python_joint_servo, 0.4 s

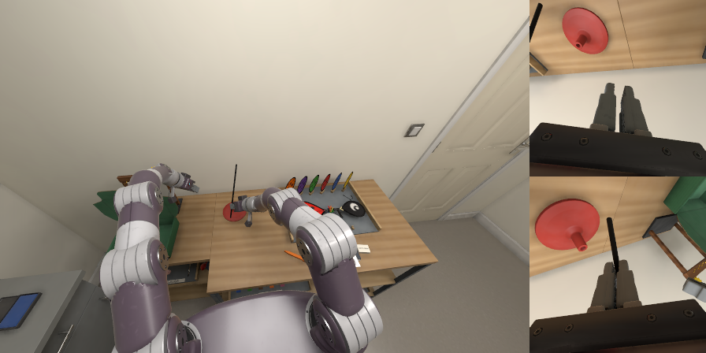R joints -15 43 58 44 113 28 -106, 603 55 182, 52 58 -63, -41 81 41, 7. L joints 12 60 11 51 33 44 -61, 679 235 264, 37 -31 -88, 48 87 -11, 12. Torso joints 854. Base. Camera 26 -13 934, 71 -12 -69, -17 -99 0
right.servo_j([-0.261, 0.757, 1.009, 0.775, 1.976, 0.482, -1.857])
right.gripper.move(0.007)
left.servo_j([0.212, 1.045, 0.189, 0.896, 0.576, 0.774, -1.064])
left.gripper.move(0.012)
torso.move(0.854)
base.move(0.000, 0.000, 0.000)

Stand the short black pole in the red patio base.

right.servo_j([-0.216, 0.787, 1.177, 0.530, 2.111, 0.530, -2.253])
right.gripper.move(0.000)
